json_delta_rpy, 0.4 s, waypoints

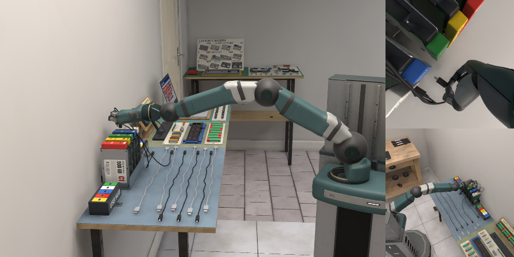R 311 -829 236, -31 -95 -7, 95 -31 2, 0, tips 17 38 107, 19 52 108, 7 46 62. Base. Camera 1588 312 681, -81 -50 -29, -52 85 -2

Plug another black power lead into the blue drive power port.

{"arm": {"position": {"x": 0.0, "y": 0.9, "z": -10.1}, "rotation": {"roll": -2.2, "pitch": -0.8, "yaw": 0.0}, "thumb": {"thumb_x": 2.1, "thumb_y": 12.2, "thumb_z": -7.1}, "index": {"index_x": 3.2, "index_y": -11.2, "index_z": -8.2}, "middle": {"middle_x": 0.0, "middle_y": 0.0, "middle_z": 0.2}}, "base": {"forward": 0.1, "left": 0.0, "turn_left": 0.0}}
